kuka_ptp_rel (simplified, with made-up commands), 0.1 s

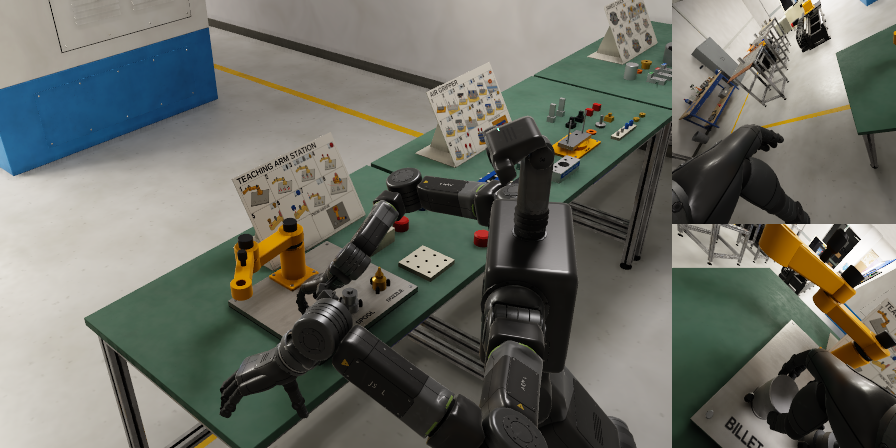R joints 79 32 -94 107 -140 89 -80, 490 -113 81, 0 0 -100, 94 -35 0, 48, tips 15 16 124, 24 79 125, 6 80 125, -10 43 56, -22 42 51. L joints 4 99 25 100 96 -80 14, 402 478 382, 0 0 -100, -100 1 0, 96, tips 15 12 123, 21 -106 124, 4 -106 125, -13 -107 122, -28 -104 102. Torso joints 322. Base. Camera 83 1227 1234, 21 -82 -53, -97 -23 -3

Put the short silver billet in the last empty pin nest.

R: PTP_REL {A1 -0.18, A2 0.02, A3 -0.15, A4 -0.12, A5 -0.22, A6 -0.22, A7 0.07}
R: GRIP(34.0)
